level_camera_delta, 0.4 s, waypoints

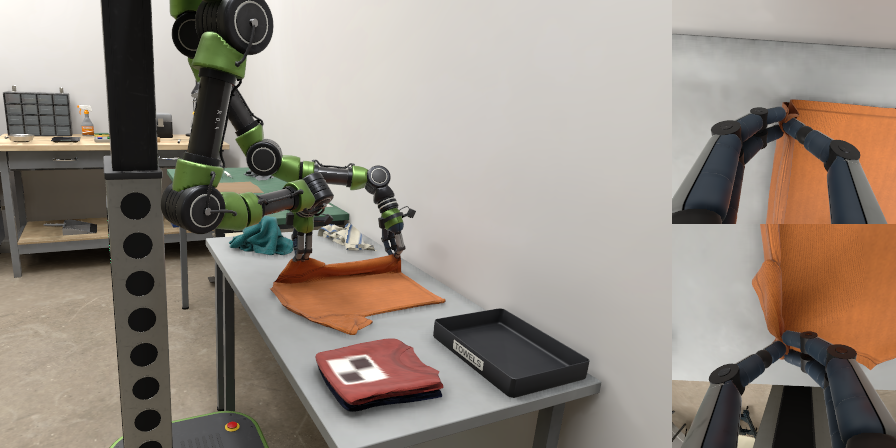R -82 477 1366, -7 99 15, 37 16 -91, 0, tips 0 -7 143, 12 7 145, -12 6 145. L 209 502 1505, 19 97 17, 40 8 -91, 0, tips 0 7 143, 12 -7 145, -12 -7 145. Base. Camera 1372, 1 27 96, 100 -5 0

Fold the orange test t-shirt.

R517525461508496507501t500505498i500497498m500497499 L511514474501500500500t500496498i500504498m500505498 B500500500
